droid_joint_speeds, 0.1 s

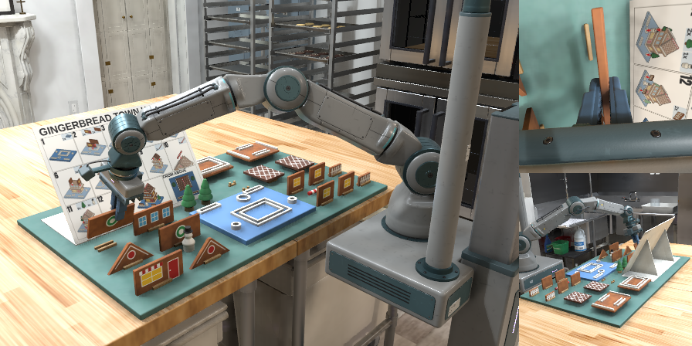R joints -44 56 21 55 -37 63 -22, 538 543 1001, 33 1 -94, 94 2 33, 8. Torso joints 555. Base. Camera -483 1089 1547, 66 -66 -37, -71 -71 0

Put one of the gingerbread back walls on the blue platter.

[0.06, -0.18, 0.11, -0.22, 0.18, 0.41, -0.25, 0.92, 0.000, 0.000, 0.000, 0.00]
